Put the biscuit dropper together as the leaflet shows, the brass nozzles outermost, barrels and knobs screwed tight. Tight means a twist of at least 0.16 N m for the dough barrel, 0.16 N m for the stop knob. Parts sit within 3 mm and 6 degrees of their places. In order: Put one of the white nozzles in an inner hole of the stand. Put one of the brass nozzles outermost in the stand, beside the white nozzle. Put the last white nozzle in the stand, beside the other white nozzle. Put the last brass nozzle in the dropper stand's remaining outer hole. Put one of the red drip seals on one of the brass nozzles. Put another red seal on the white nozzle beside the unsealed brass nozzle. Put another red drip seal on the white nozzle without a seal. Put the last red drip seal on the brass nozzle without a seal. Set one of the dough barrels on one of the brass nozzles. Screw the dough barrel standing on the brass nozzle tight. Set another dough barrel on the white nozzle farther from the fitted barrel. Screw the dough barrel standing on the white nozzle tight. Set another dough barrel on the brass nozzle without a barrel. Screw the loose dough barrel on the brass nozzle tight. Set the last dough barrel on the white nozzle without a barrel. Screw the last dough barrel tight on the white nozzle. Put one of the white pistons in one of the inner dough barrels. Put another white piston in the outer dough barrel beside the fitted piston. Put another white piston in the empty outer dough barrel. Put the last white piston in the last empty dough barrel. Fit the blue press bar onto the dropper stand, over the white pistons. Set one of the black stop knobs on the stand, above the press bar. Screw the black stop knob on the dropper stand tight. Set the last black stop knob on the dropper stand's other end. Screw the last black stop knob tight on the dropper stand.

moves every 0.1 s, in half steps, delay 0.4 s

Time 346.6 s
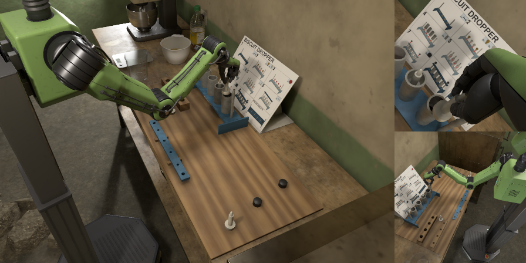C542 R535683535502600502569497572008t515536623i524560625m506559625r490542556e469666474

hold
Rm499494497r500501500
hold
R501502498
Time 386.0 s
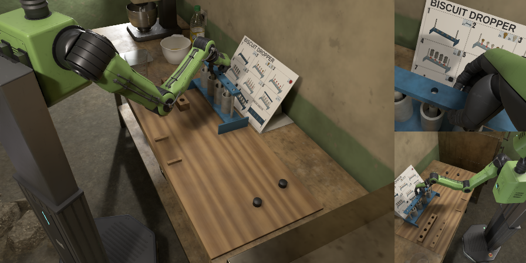C542 R525691563486594531592500539028t516526624i524569625m507569625r490543556e468672482

hold
Rt502522494m499489497
hold
hold
R498502499
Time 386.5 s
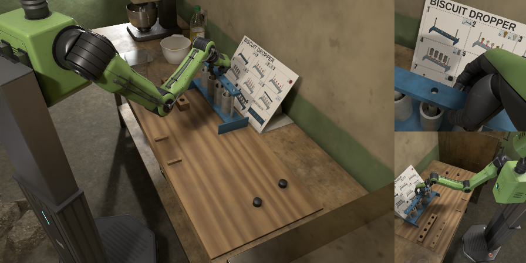C542 R525691563486594531592500539028t516526624i524569625m507569625r490543556e468672482

R497508501
R499512502t502520494i499490498m500490497
R500512500
R498512499
R498512499t501518495m499491497
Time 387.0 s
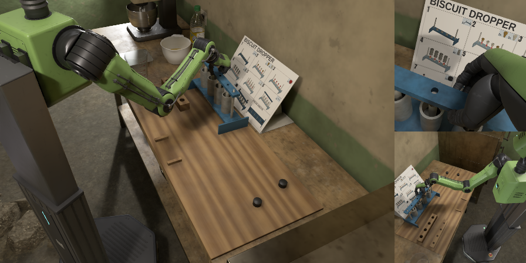C542 R525692563486594531592500539029t516526624i524569625m506569625r490543556e468673482

R498510499
R498510499i499491498
R500506500t502517495
R500504500
